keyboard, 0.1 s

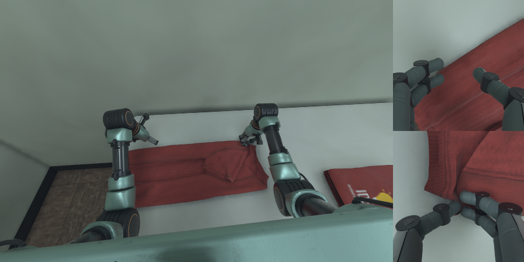R 264 694 419, -5 100 -1, -99 -5 -11, 0, tips 0 -6 140, 12 9 143, -12 10 144. L -216 612 385, 15 95 27, 88 0 -48, 39, tips 0 28 146, 12 -28 147, -12 -27 146. Base. Head -6 54. Camera 710, 0 81 58, 100 0 0

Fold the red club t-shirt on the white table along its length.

R> a1 s1 thumb 0 -1 0 middle 0 1 0 L> x1
